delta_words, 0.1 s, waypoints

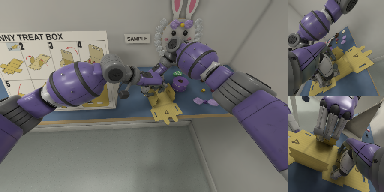R 52 399 389, 5 99 -13, -97 2 -26, 29, tips 16 16 107, 16 77 107, 6 43 74, -10 40 66. L 52 350 317, 22 97 13, -92 25 -29, 5, tips 16 -34 105, 18 -64 108, 6 -43 74, -10 -40 66. Base. Head 1 49. Camera 398, 0 75 66, 100 0 0

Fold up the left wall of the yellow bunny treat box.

R right 1 down 6 near 1 tipaway 0 open 2t501500500i499502502m500500500r500500501 L right 25 down 25 tipaway 4 tipright 4 open 4t501505504i500500500m500500499r500500500 B500500501 E496499
